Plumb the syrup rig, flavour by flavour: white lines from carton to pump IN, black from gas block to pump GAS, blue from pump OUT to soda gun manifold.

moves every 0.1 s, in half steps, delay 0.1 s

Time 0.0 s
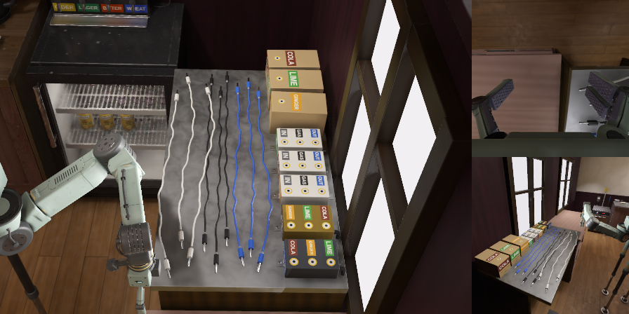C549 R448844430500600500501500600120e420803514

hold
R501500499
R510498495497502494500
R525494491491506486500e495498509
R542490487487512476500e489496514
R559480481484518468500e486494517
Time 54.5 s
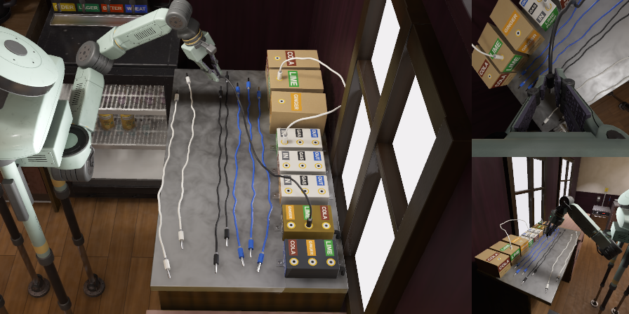C549 R489798603545589500438532429015e389798615

R524418463480482478500e528494494
R528418458478480477500e535494492
R533420454480478478500e539490488
R534420449481476479500e546486483
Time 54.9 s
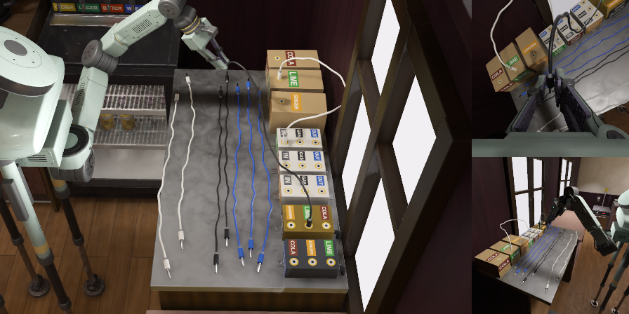C549 R495780595560580495455529416015e395796613

R537426447481476482500e542478479
R544432442481476482500e549480475
R546440436482474481500e546478472
R552452428484472482500e542474468
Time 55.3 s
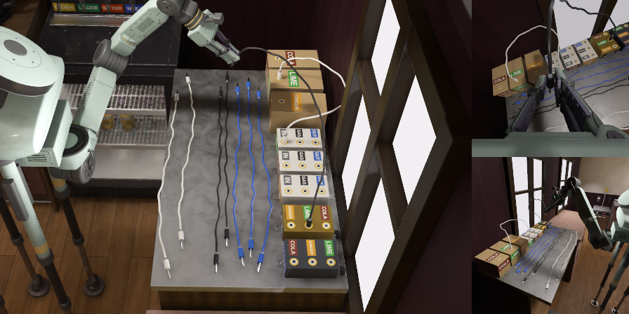C549 R503764582571570496474521406015e405791608

R556468423484470485500e551482466
R557494425484470485500e566504471
R560518428487468485500e564514475
R556544435488466486500e563524480
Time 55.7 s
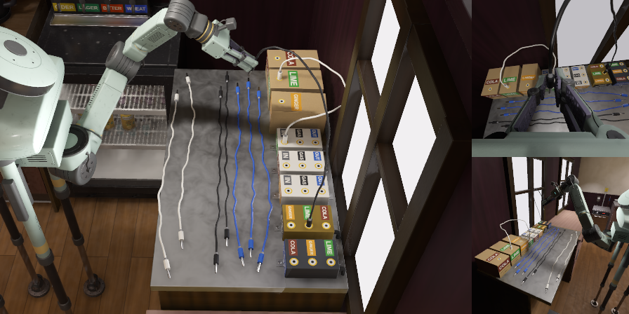C549 R515760566578562505498511401015e417788601

R549560439490466488500e559530481
R541574451491466489500e545524485
R537584458494464489500e534516485
R530588468495464490500
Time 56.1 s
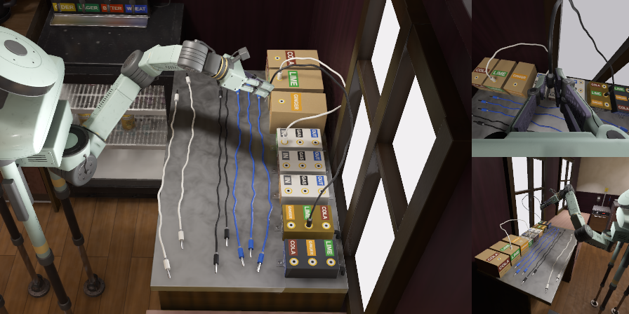C549 R526773554580555523525503403015e429793596

R525590474497466492500
R522590480500466492500
R518592484501464493500
R515594484503466494500
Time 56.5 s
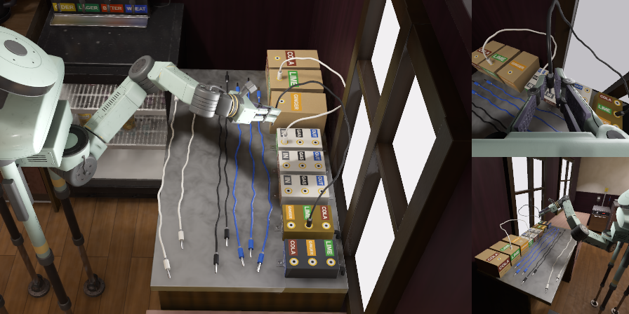C549 R531793548575550543550499413015e436795592

R515594487504468493500
R514598488504470493500
R513600493505474494500e541522465
R518590504506478497500
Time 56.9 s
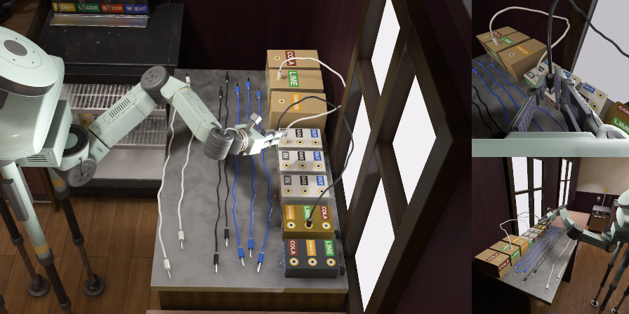C549 R535814546565544561569499428015e445798585

R525574518504482498500
R536552537501488499500
R548530554501494499500
R556514566
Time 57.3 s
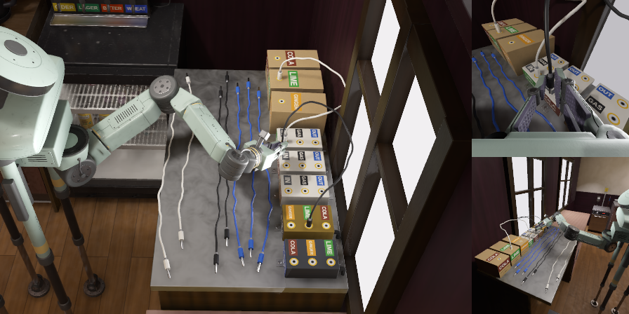C549 R541829551558541570577500437015e451804580

R559506572
R556502569
R548500559
R534500543
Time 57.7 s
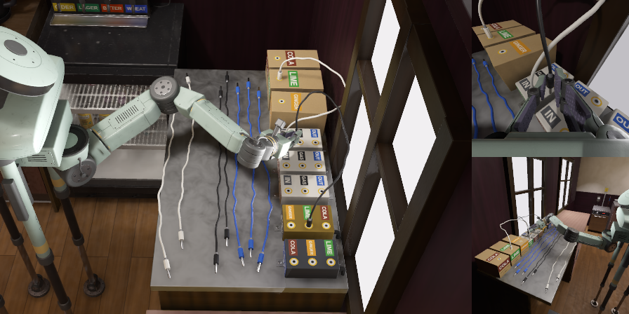C549 R554830566557541571578500437015e451807583

R522500526
R510500512
hold
hold
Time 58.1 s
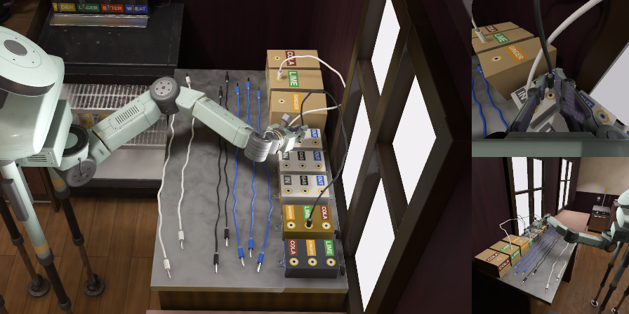C549 R558831571558541570577500437015e451808584

hold
hold
R500504500
R501512499500500497500
R501518499
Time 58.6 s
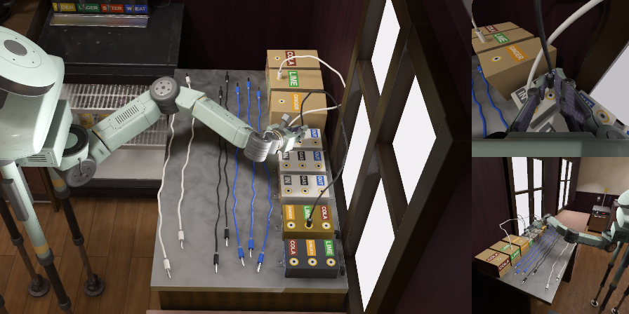C549 R557831571558541570577500437015e451809584

R500522500
R500526500
R500532500499500501500
R501538501497500503500
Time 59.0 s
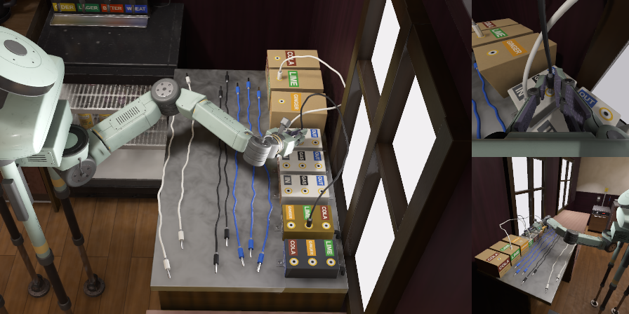C549 R558835571559540570577498437015e451811584

R503544503496500504500
R503548503495500506500
R503544503493500507500
R503532503495500506500
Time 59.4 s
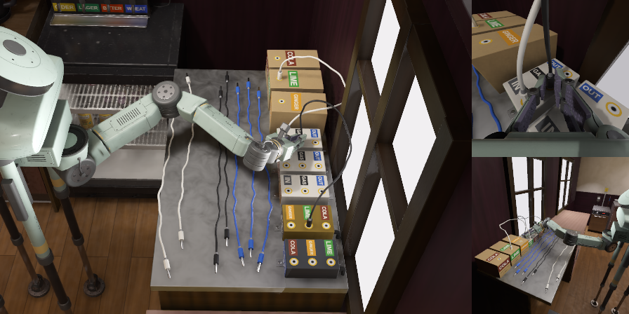C549 R558841571558541570577498437015e452814585

R503526503
R503518503500500506500
R501508501502500504500
R501506501
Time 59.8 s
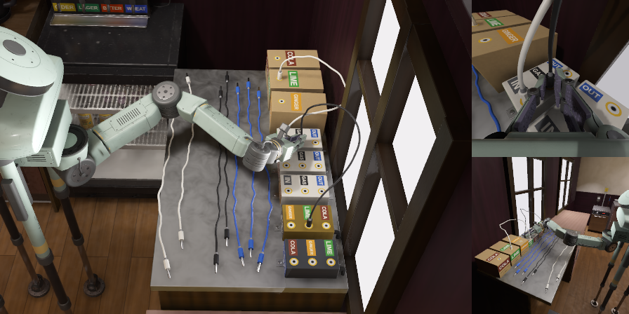C549 R558841571559541570577498436015e452814585

hold
hold
hold
hold
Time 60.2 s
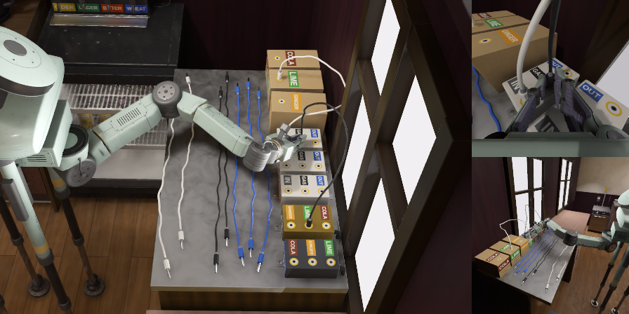C549 R558841571558541570577498436015e452814585

hold
hold
hold
hold
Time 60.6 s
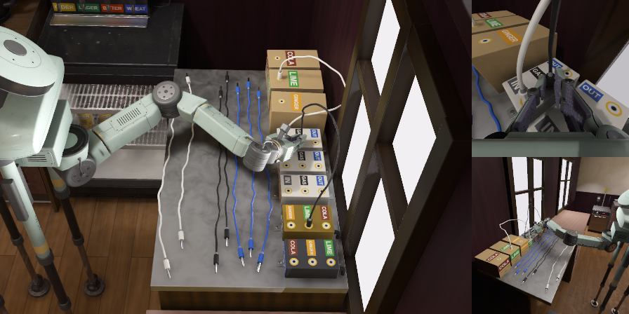C549 R558841571558541570577498436015e452814585

hold
hold
hold
hold
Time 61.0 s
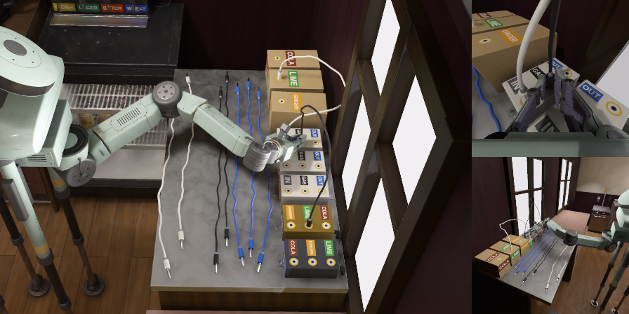C549 R558841571558541570577498436015e452814585

hold
hold
hold
hold
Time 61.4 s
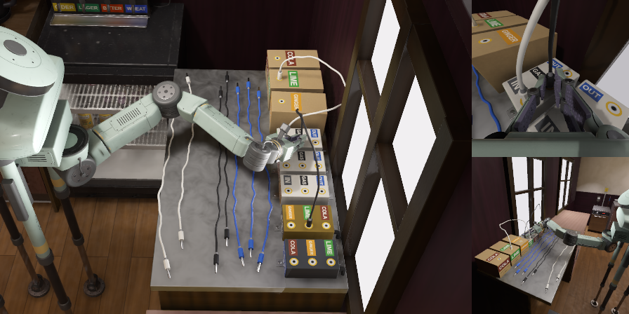C549 R558841571558541570577498436015e452814585

hold
R501504501500500500510
R500502500500500500509
R496500496
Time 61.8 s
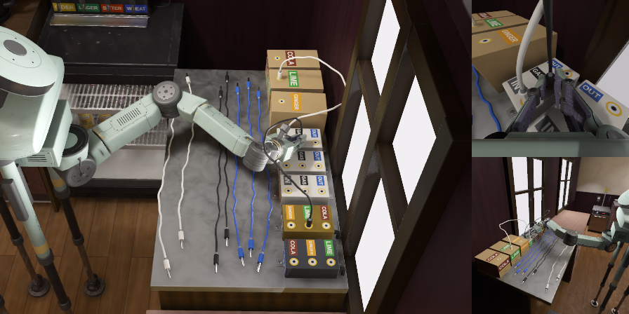C549 R558841571559541570577498436016e452814585

R491496486
R476494470
R462492453
R449492438
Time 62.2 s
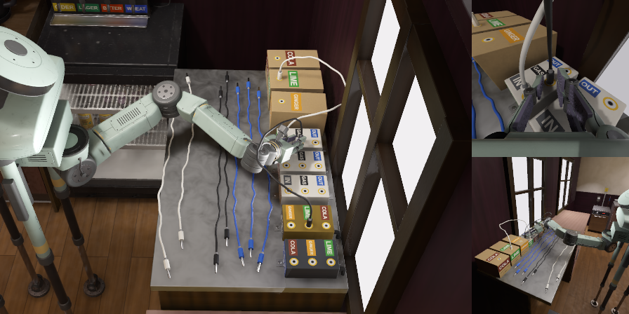C549 R555841567559541570577498436024e452813585

R441492428
R437488424497498500500e506478479
R440482430494498503500e502458474
R447476445489496509500e499460477
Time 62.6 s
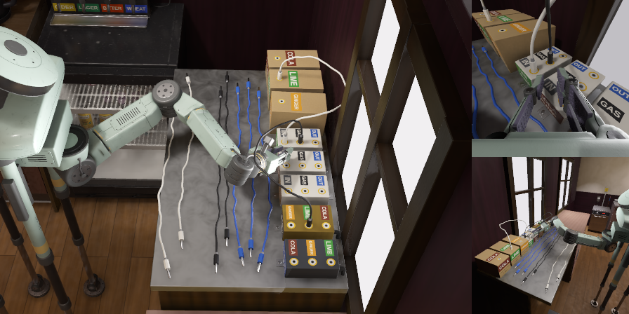C549 R543839552559541570577498436024e452810582

R458470460482494513500e500472483
R468466473475490518500e501488490
R474462478471490519503e502490489
R477466472469490518500e501480484
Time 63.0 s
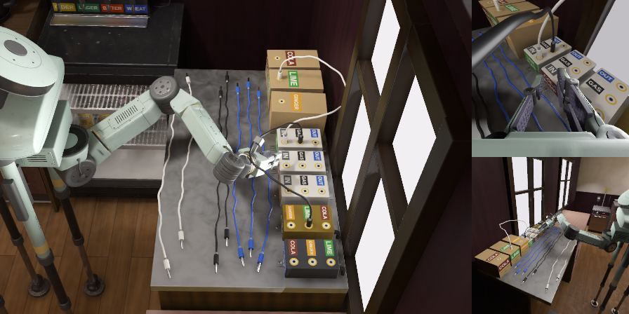C549 R533832543552555566580497440024e452804579

R478470465469488518500e501470476
R478474457469488518500e508478469
R477482451471486516500e513492468
R479488447469486515500e513492468
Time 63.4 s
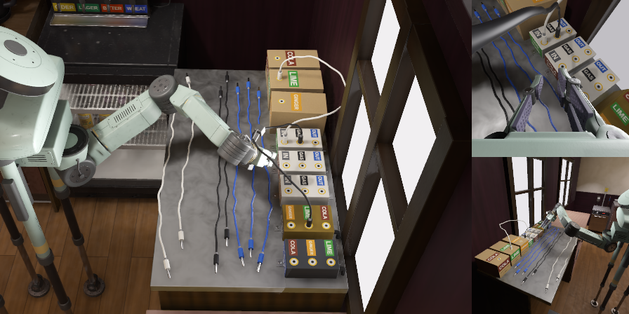C549 R528826536538575554585495448027e453799574

R481494444471486514500e509486470
R481498441469484512500e509488470
R480502437468482511500e511498474
R481504438469482509500
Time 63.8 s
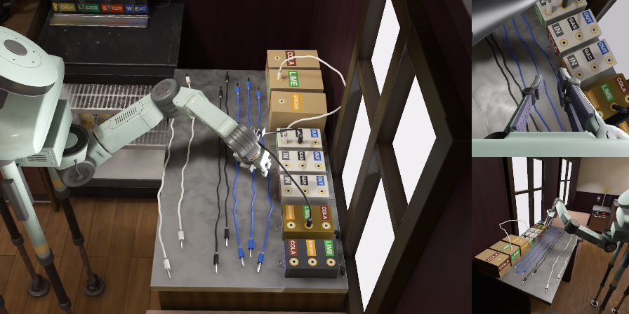C549 R524824523523589538591494459027e456797567

R481506435469482509500e509502481
R481508433469482507500e502496489
R481508433469480504500e503502494
R483512434470480502500e507518501
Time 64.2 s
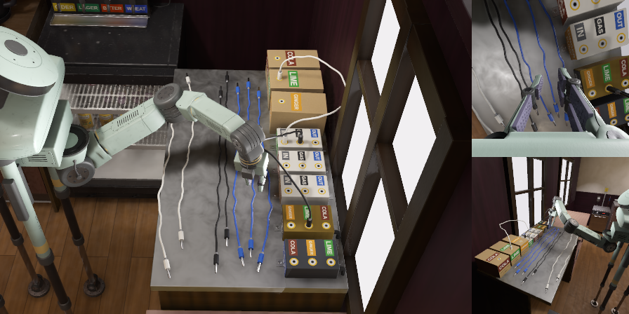C549 R520826510512598517596493473027e458798563

R481514433469480501500
R480518431469480498500
R480520434470480497500
R483524440472480495500
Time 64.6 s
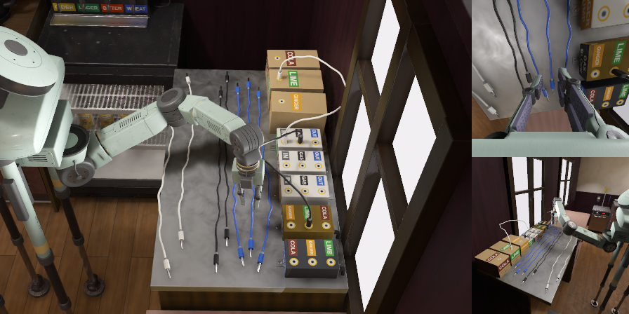C549 R516830495508599494599491490027e459803565

R486528442469480495500
R483532445469482492500
R482536450469482492500
R483536457471484492500
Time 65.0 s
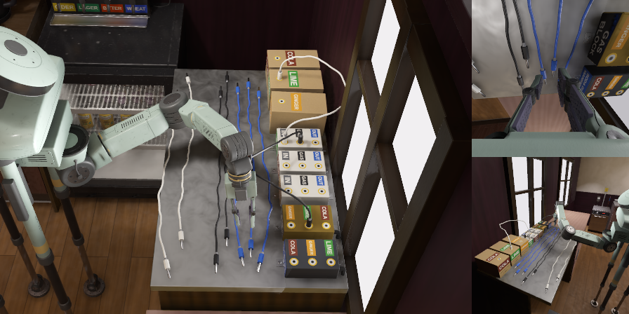C549 R513836483513595472599488505027e460812571

R485532466476486491500
R487524479483488492500
R490514488491492495500e495528517
R494508495497494497500e499510504
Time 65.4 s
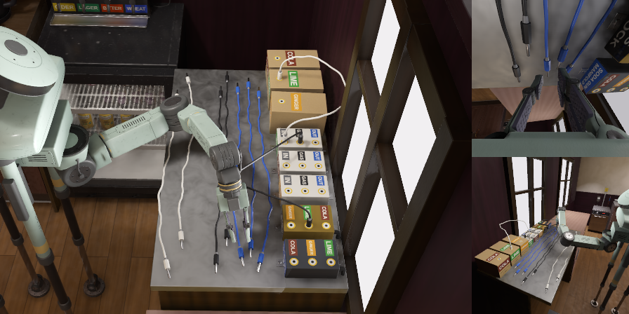C549 R510843476520587455598486516027e458822578

Re499496501
hold
hold
R500508497
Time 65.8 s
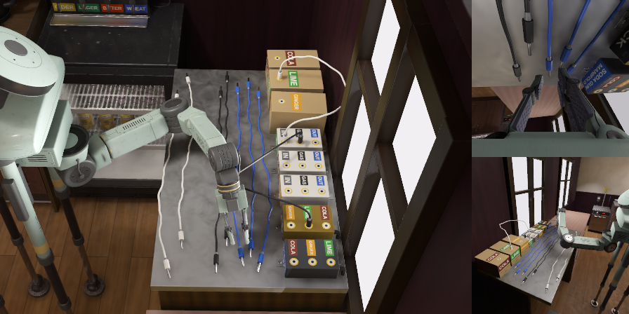C549 R509844475520586453598487517027e458825579

R500520497504496501500
R500534497504496504500
R501542496504496504500
R503540497504496504500
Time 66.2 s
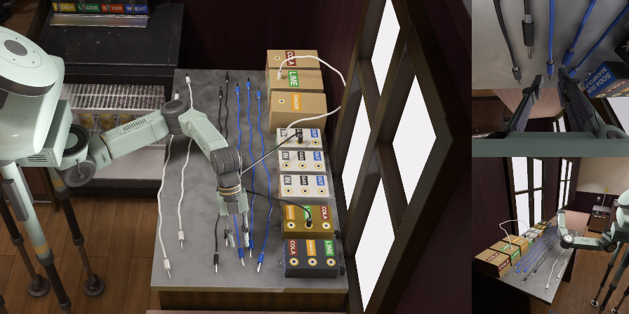C549 R510848475518586453598489517027e459827578

R501532499
R500520500
R500512503
hold
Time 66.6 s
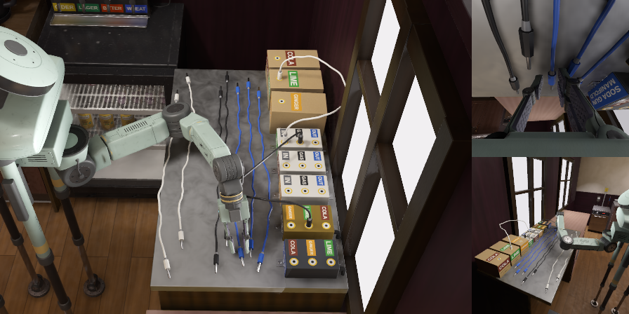C549 R510855474516587454598492517027e459829578

R500502500
R500502500501498499473
hold
hold
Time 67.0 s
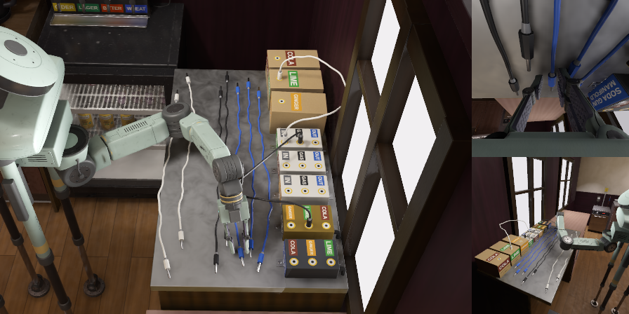C549 R510855474516587454598492518026e459830578

hold
hold
hold
hold
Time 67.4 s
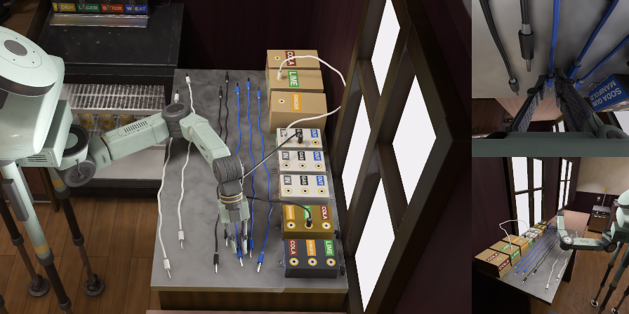C549 R510855474516587453598492518015e459830578

hold
R500496500504498498500
R497488500506500497500
R489478498508504494500
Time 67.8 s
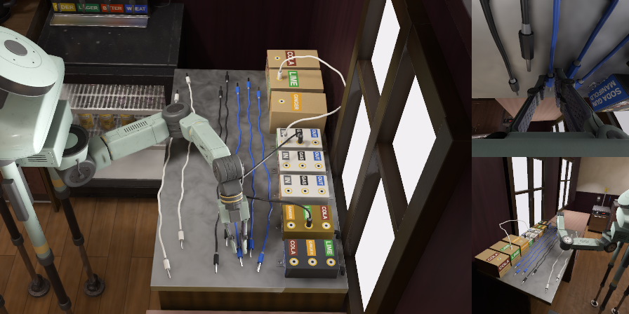C549 R510855474516587454598492518015e459829578

R480472495512508490500
R473468491518514487500
R467464488524516484500
R466462484528516479500
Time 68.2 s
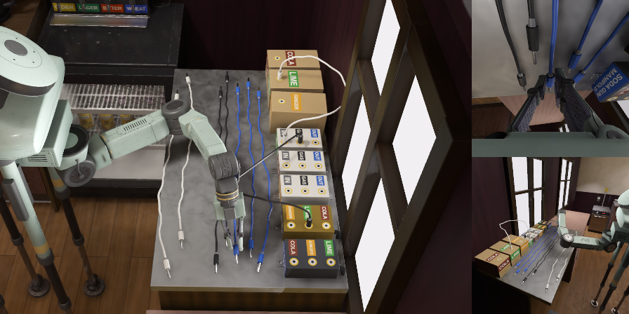C549 R506849474516589458599486508015e459824576

R470462482526520481500
R480464478526522484500
R485462472526522484500
R489462468528520482500
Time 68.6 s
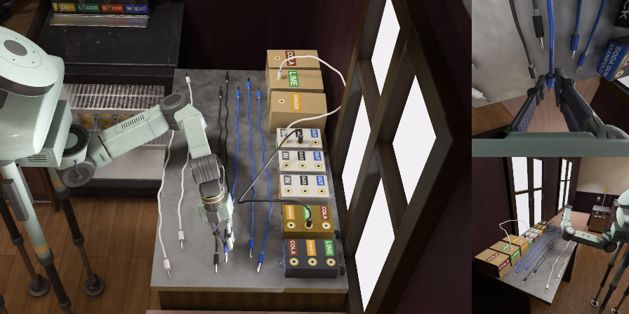C549 R500841469524593473596472490015e460811569

R496466466526520481500e505454436
R505470466525518482500
R512472464525518482500
R517474464526518481500
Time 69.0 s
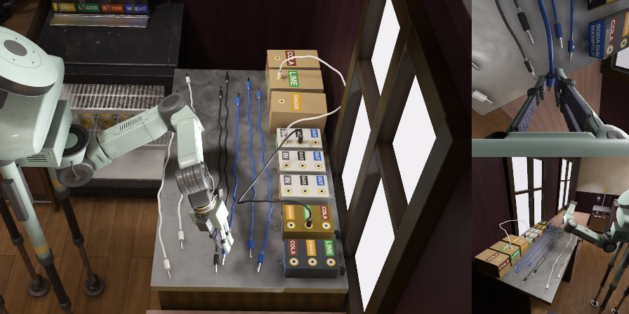C549 R499834462534593488588464470015e461800555

R520478464528518482500e505484431
R526482467528516482500e509500432
R530486468528516482500e502494436
R532488469528518482500
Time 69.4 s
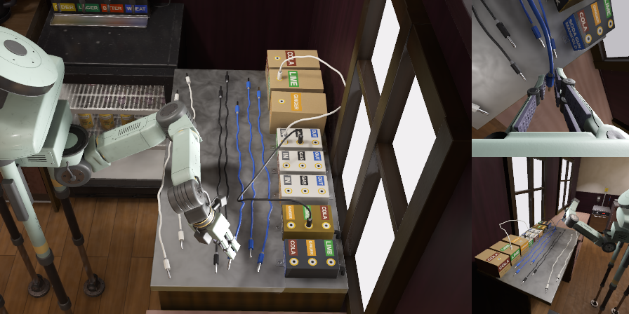C549 R503829454545589502578461451015e462796540

R533488471529518481500
R536492473529516481500
R537496475528516482500
R540498478528516482500
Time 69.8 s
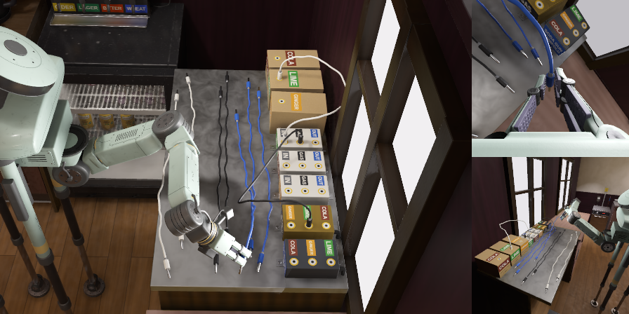C549 R511826448557581514566465433015e461793527

R539498482528516482500
R539502485528516482500e500512465
R541504486529516484500e506524467
R541508489531514485500e503520470
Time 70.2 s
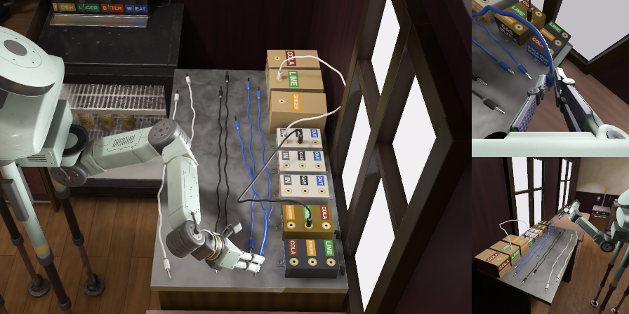C549 R519826444569569523553473420015e460793518

R542508493529514484500
R541510497528514485500
R544512503526514486500
R554510510521510489500e507516498
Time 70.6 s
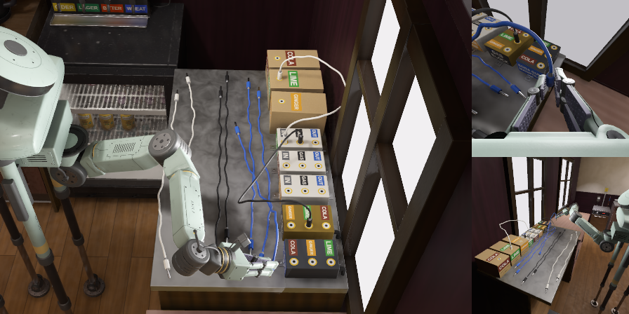C549 R529828442579555529542487410015e460796512

R567508519515508492500e517532505
R580506529e517534511
R587504533503502497500
R590502536
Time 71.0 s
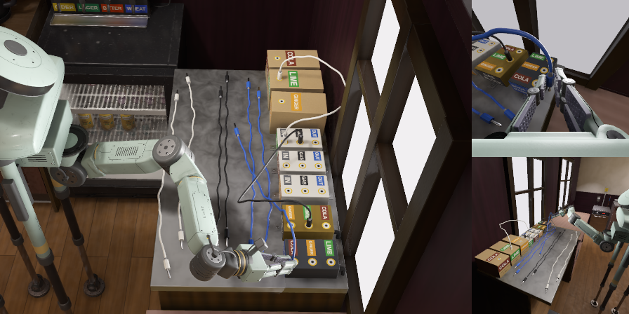C549 R543830446583547531536496407015e462802513

R590502536
R583502532
R573502528
R553500520
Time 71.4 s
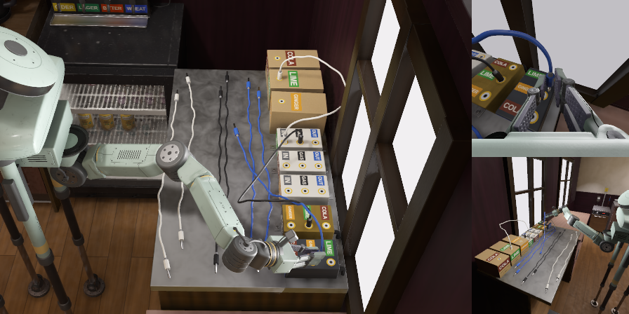C549 R562830453583546531536497407015e464807512

R534500513
hold
R503500500
hold
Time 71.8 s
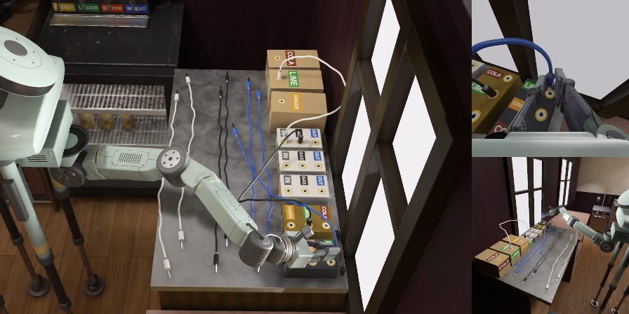C549 R570831457584546530536497407015e464809510

hold
hold
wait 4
R500506497500500503500
R500512497499502504500
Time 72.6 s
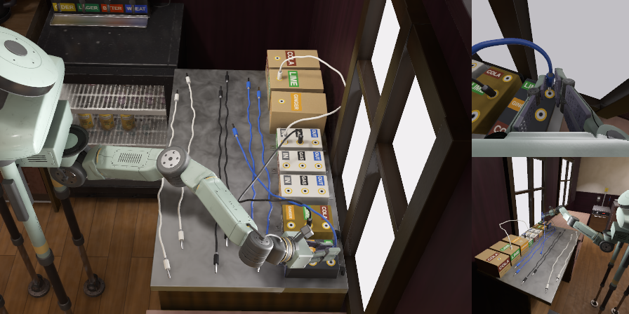C549 R570831456584546530536496407015e464809510

R500518497
R500522500
R500528500
R500532500499500501500
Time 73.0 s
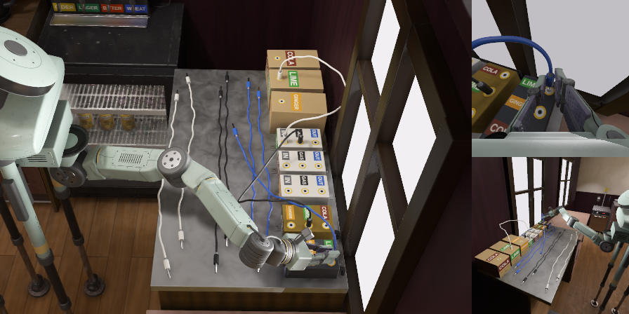C549 R570834456583547529535496406015e465811510

R500536500499500504500
R503542500499500507500
R503548500497500509500
R503546500497500509500
